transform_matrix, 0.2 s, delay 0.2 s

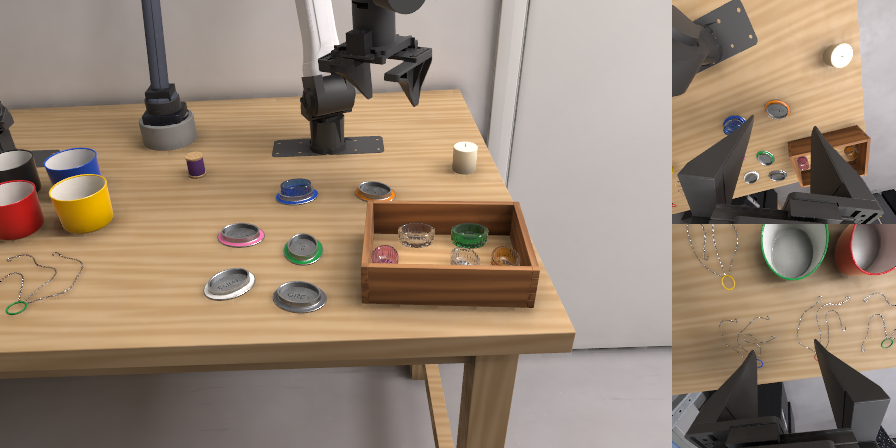R 398 -298 116, -7 0 -100, -3 100 0, 75. L 198 404 146, 2 2 -100, 55 83 3, 75. Camera 1054 337 475, -84 -3 -54, 0 100 -5
right matrix: -0.997 -0.025 -0.072 0.398 -0.026 1.000 0.001 -0.298 0.072 0.003 -0.997 0.116; gripper: 0.075
left matrix: -0.833 0.553 0.020 0.198 0.554 0.832 0.023 0.404 -0.004 0.030 -1.000 0.146; gripper: 0.075

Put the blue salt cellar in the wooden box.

left matrix: -0.635 0.772 0.025 0.217 0.772 0.635 0.018 0.334 -0.002 0.030 -1.000 0.126; gripper: 0.063
